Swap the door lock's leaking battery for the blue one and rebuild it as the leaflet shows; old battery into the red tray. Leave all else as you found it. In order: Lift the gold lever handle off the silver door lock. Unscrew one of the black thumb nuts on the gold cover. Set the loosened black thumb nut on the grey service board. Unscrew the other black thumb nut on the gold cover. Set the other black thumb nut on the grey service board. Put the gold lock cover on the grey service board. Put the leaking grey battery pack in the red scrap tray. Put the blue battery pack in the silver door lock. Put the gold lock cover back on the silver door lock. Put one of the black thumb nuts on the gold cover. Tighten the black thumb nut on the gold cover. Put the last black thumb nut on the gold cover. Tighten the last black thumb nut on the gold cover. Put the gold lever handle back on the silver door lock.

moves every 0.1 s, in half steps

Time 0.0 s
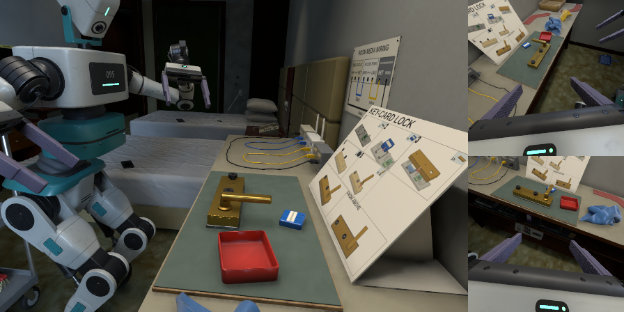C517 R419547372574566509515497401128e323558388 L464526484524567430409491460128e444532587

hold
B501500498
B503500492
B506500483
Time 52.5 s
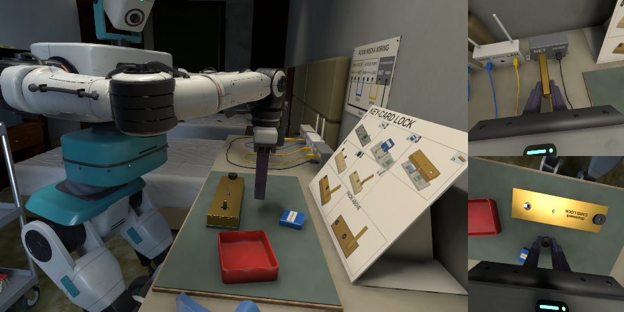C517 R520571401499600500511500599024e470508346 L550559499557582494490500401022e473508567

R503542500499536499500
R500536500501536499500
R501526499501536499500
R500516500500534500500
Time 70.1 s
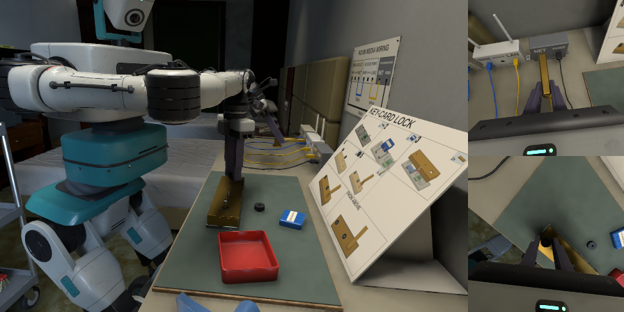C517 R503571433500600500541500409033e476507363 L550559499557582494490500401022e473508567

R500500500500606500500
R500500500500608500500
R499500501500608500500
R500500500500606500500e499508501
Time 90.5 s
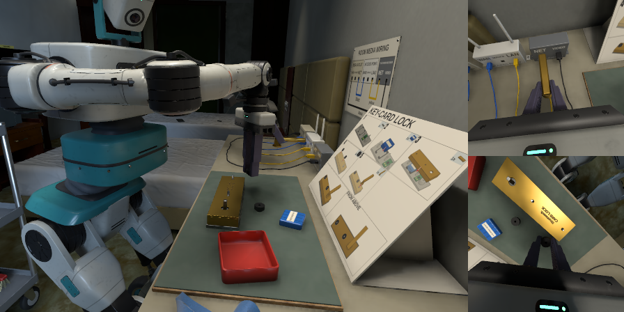C517 R517565426499600500456500590025e477504363 L550559499557582494490500401022e473508567

R536518484500536497500
R520532490500536497500
R510544494499536499500
R504544496500538500500
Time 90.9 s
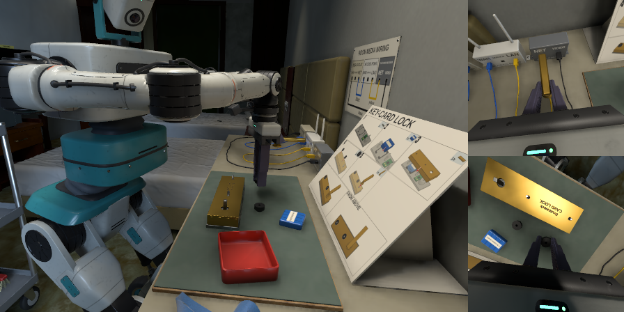C517 R522572423500600499483501599025e477507364 L550559499557582494490500401022e473508567

R500538500500538500500
R500526500500536500500
R500516503501534499500
R499510501500528500500
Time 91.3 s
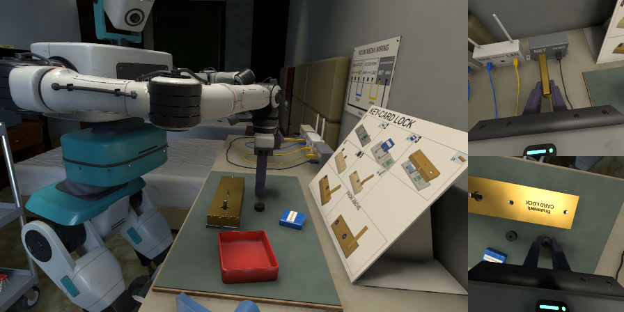C517 R522578424500600500511500599025e477510364 L550559499557582494490500401022e473508567

R499506499500518500500
R500504500500510500500
hold
hold
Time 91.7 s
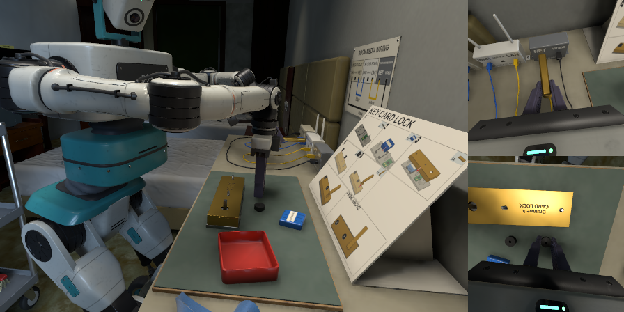C517 R522579424500600500521500598025e477511364 L550559499557582494490500401022e473508567

R500502500500498500511
hold
hold
hold
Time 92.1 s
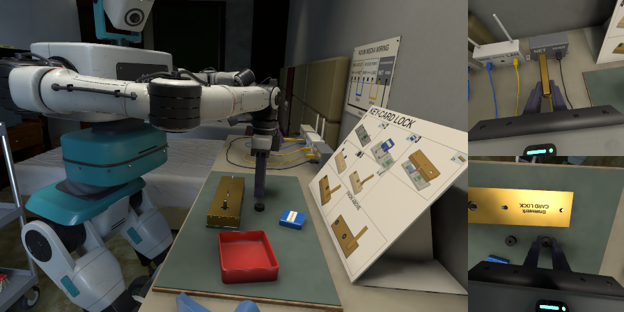C517 R522579424500600500520500598025e477511364 L550559499557582494490500401022e473508567

hold
hold
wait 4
R501498499
hold
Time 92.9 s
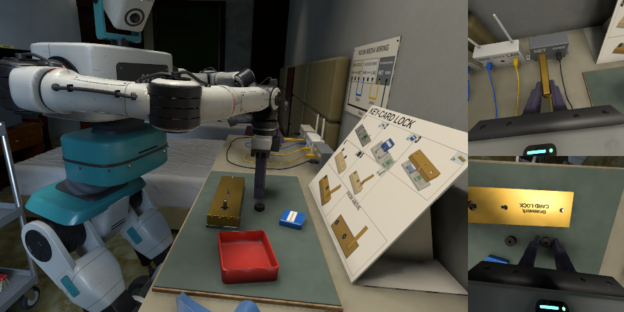C517 R522579424500600500520500598036e477511364 L550559499557582494490500401022e473508567

R500498500
hold
hold
R500474500500508500500
R500448500500514500500
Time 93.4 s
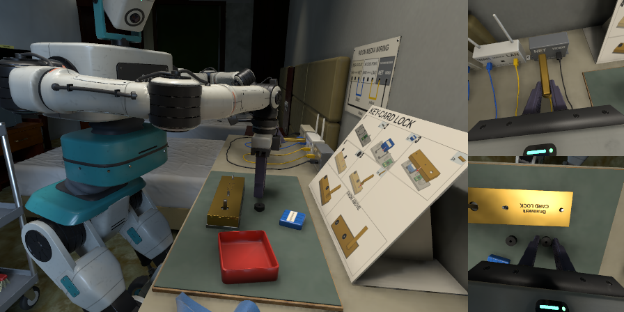C517 R522577423500600500523500597036e477509364 L550559499557582494490500401022e473508567

R497436500500520500500
R495438497500526503540
R489454494504530507540
R485476489505532512540
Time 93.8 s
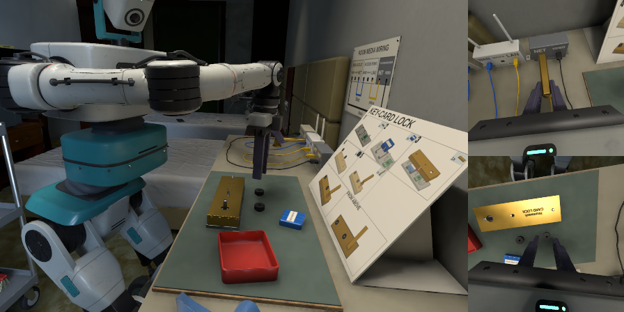C517 R521564423497600501540500591048e476503363 L550559499557582494490500401022e473508567

R484492488506534513540
R482498489508534512522
R481500488508532512500e490522471
R481502488511532512500e492522470
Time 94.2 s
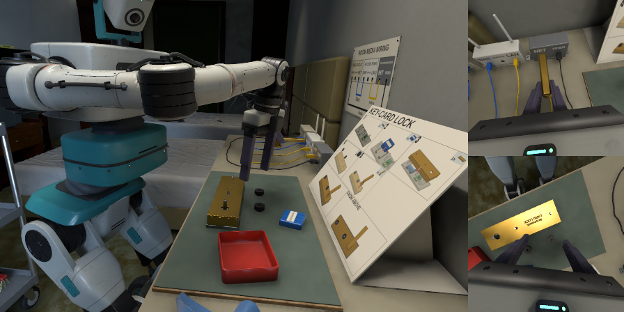C517 R517563420489599508562500578092e475506358 L550559499557582494490500401022e473508567

R481502488511534512500
R481500488509534510500
R481500488511532509500
R479502489512532508500
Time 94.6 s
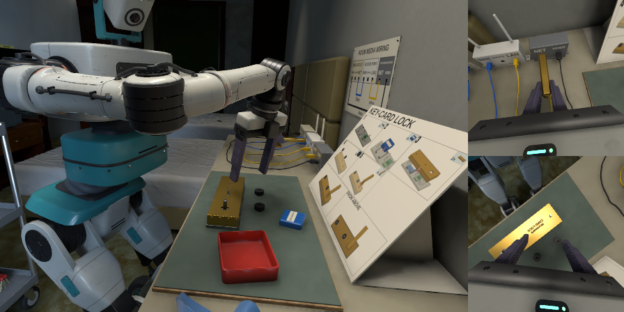C517 R513563417485597520580500559092e472509350 L550559499557582494490500401022e473508567

R480502486512534508500
R481500488512534508500
R481500488514532506500
R481500488515532505500
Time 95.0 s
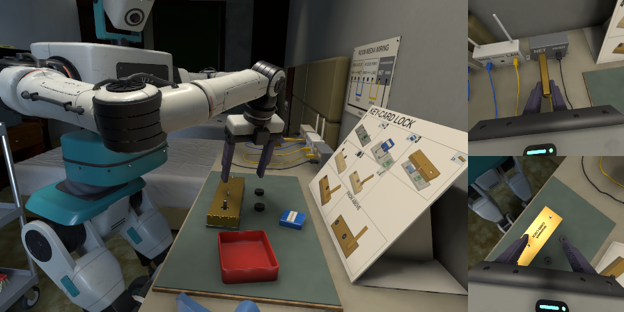C517 R508563414487594533593500537092e465513339 L550559499557582494490500401022e473508567

R481502488515532505500
R481500488514532504500
R481500488514534504500
R481502488515534502500
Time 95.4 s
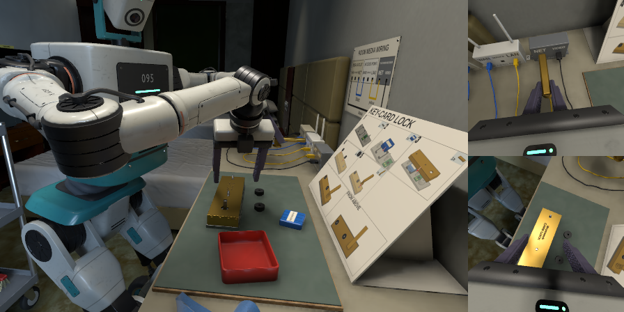C517 R504564412495589545599500511092e456518328 L550559499557582494490500401022e473508567

R481502488514530501500
R482500489511528501500
R489500494508518500500
R495500497506508500500
